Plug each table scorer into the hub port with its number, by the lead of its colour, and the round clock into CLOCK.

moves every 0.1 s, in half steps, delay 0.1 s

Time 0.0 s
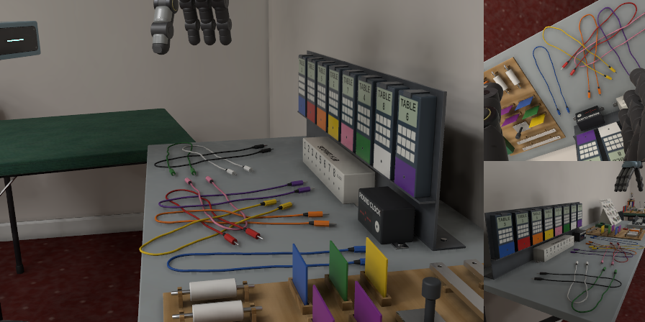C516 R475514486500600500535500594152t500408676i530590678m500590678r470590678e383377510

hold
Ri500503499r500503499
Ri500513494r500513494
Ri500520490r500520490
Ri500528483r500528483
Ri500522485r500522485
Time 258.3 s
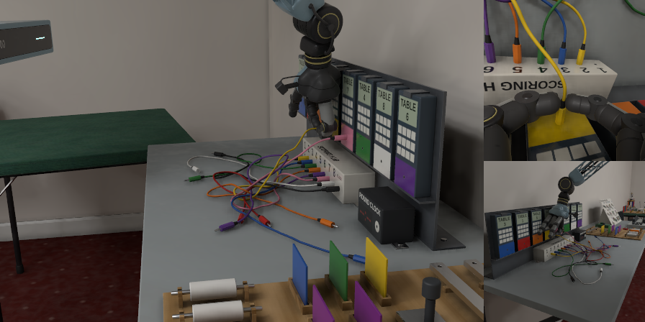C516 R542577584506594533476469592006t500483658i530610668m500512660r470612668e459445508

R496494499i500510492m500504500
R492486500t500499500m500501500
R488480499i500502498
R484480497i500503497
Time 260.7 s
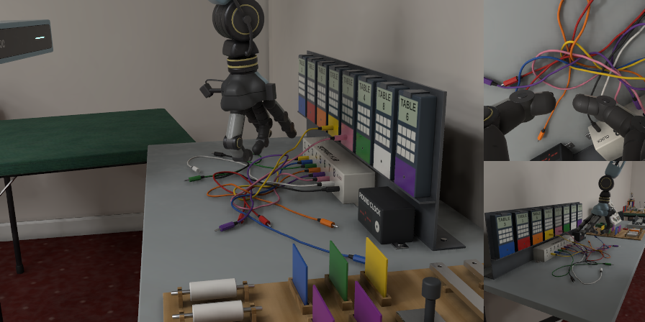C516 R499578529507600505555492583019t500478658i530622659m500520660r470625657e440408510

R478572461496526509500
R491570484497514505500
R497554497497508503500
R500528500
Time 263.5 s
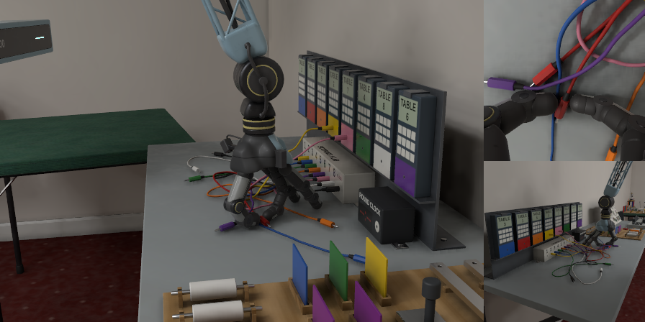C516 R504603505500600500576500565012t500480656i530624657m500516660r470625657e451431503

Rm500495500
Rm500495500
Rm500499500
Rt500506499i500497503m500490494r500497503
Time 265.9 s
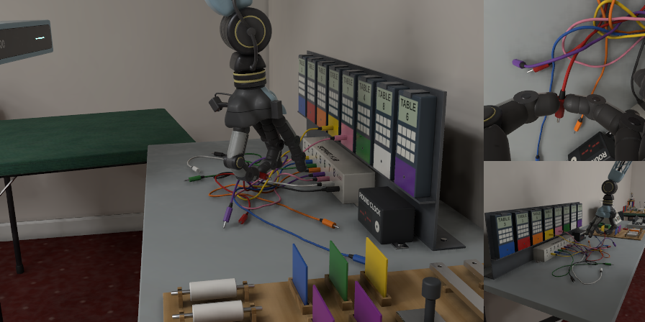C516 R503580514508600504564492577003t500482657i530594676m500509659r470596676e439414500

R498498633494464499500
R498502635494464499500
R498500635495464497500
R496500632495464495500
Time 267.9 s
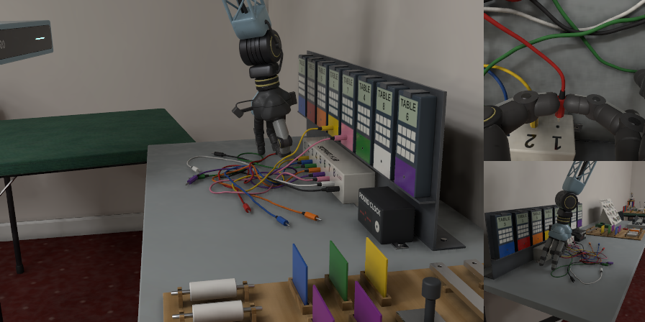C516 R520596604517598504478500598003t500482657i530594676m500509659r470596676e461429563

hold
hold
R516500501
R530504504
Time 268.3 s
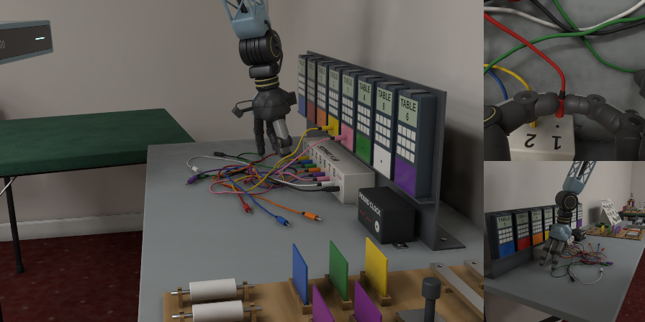C516 R520596604518598504478500598003t500482657i530594676m500509659r470596676e461429563

R528506502
R518506504
R512506502
R510508500
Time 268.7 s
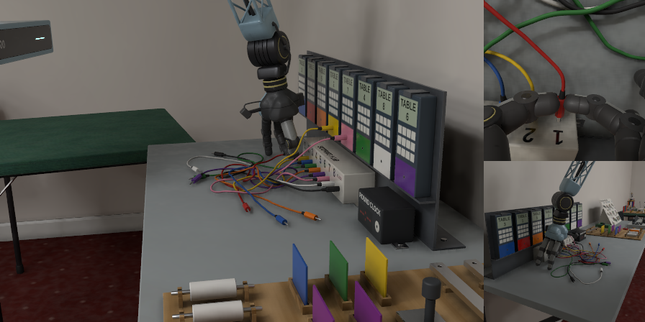C516 R525598605517598504478500598003t500482657i530594676m500509659r470596676e463433561

R510504500
R508504502
R505502503502496500500
R507502504502492502500
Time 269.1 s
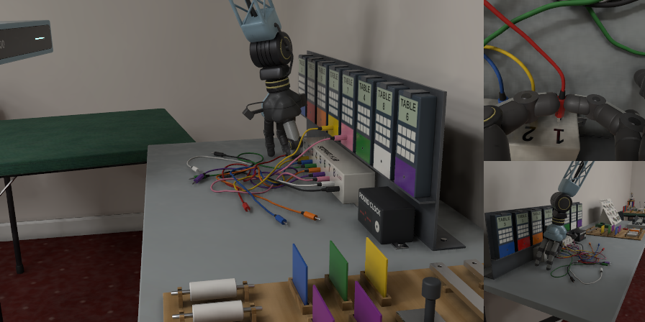C516 R526598605518598503479500598003t500483656i530594676m500509659r470596676e463434562

R509502504501490504500
R511500506502490502500
hold
R509504506502496500500
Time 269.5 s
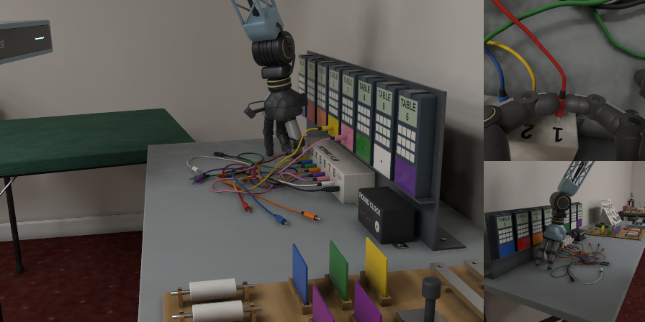C516 R527598605516599504474500596003t500483656i530594676m500509659r470596676e464435559

hold
hold
Rt500509495m500484491
Rt500500501m500499500
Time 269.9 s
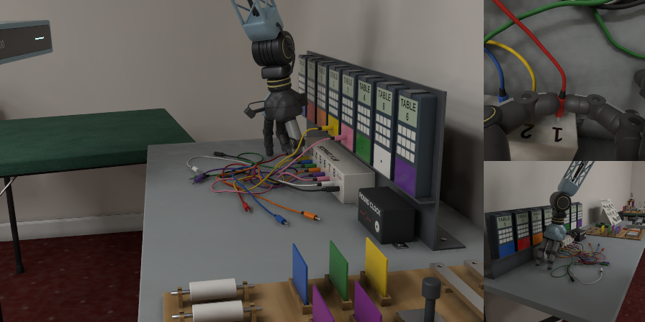C516 R527598605516599504474501596003t500483656i530594676m500509659r470596676e464435559

Rt500499500m500499500
Rm500500499
R505506503502498502500t500499500m500500499
R502506502t500498500i500502499m500502499r500502499
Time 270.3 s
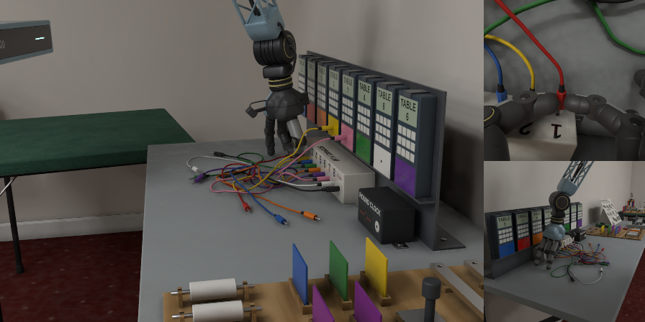C516 R528597605516599504473501596005t500481656i530594676m500509660r470596676e464435559

Rt500495500i500504498m500505500r500504498
hold
Rt500495501
hold
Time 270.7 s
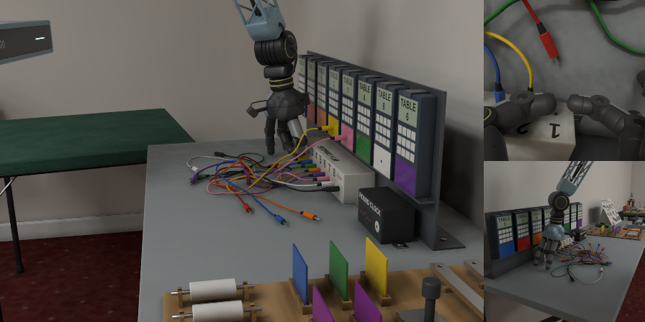C516 R528597606516599504473500596012t500478655i530597674m500514659r470599675e465436558

R495506495501502506500t500496502
R490508492497504514500
R486510489496506520500
R484512488495508522500
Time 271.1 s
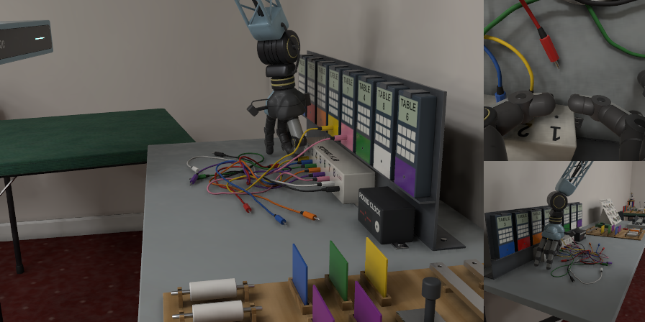C516 R527598605510599502474501597013t500477655i530598674m500514659r470599674e465438556

R488510491498506518500t500503503i500527483m500497501r500525482
R493510492t500505503m500496501
Rm500496500r500521485
R500510500t500504502m500495500
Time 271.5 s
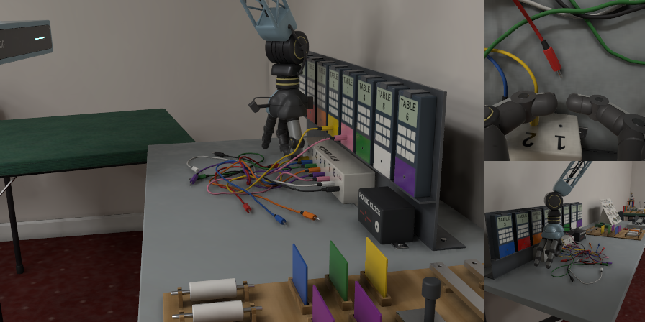C516 R525598604501600499478501597007t500481656i530621660m500512660r470620660e467442553

Rt500504502m500495500
R502510500t500504501
Rt500504501m500498500
Rt500504501
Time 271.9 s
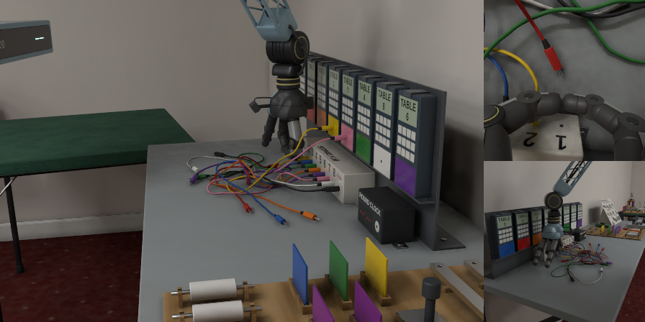C516 R525598603501600499478501598000t500486657i530624657m500507660r470625657e467442553

R500508502t500504501
Rt500504501
Rt500501500m500497498r500499501
R494502499502492502500t500499499m500498498
R485492493503482503500t500496500m500503499
R470472479505464503500t500493500m500509499r500500499
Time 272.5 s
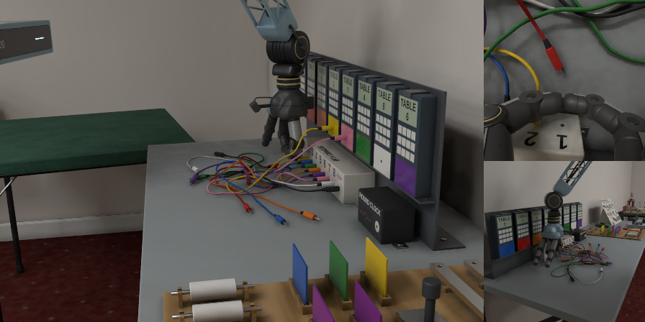C516 R525598603501600499476501597000t500487658i530624657m500508661r470625657e467442553

R452446465506444501500t500493501m500511500r500500499
R445434460505434503500r500501499
R447440462505436505500t500497500
R459470471503450505500
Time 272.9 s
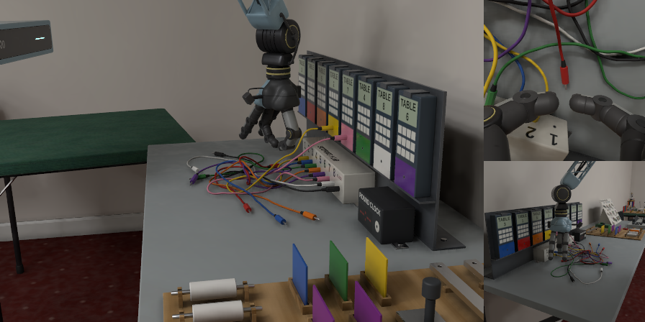C516 R516589598499600503444497583013t500481658i530624657m500517660r470624657e463434540

R477512483502474502500
R491544496502490502500e514536491
R500554500e518544500
R502552498e517540506
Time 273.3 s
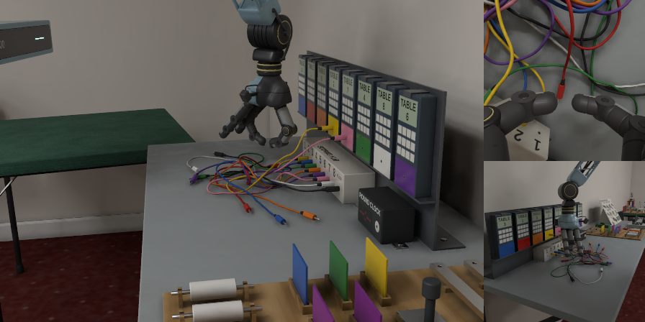C516 R511589594496600504426495567016t500480658i530624657m500519660r470625657e462434533

R500552500e516538512
R500550502t500505500m500496500e514536509
R500546500t500506500m500495500
R498530500m500495500
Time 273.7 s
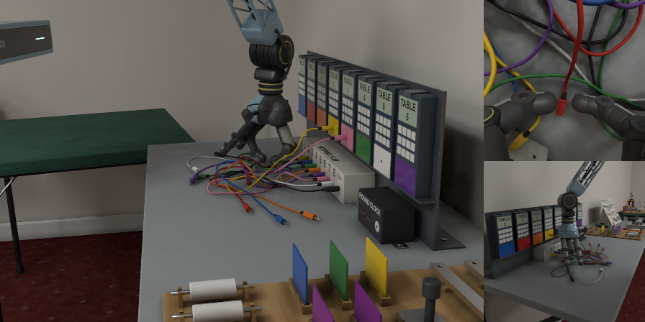C516 R511600594496600504426494567015t500480658i530624657m500518660r470625657e465442534

R498516500t500504500m500495500
Rt500503501m500495500
Rm500495500
R498504500t500501499m500494497r500499501
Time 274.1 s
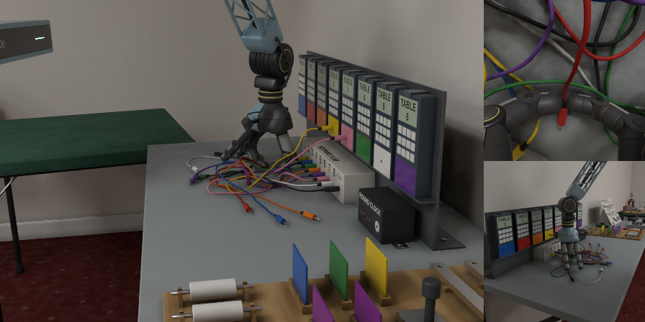C516 R511604593496600504426495567004t500485657i530624657m500512661r470625657e466444535

R498502502t500509495i500497503m500483490r500495504
R498496500t500516490i500493506m500473481r500493506
R498488500502500502500t500518488i500491508m500471478r500493506
R498478498503500505500t500518489i500492506r500492506
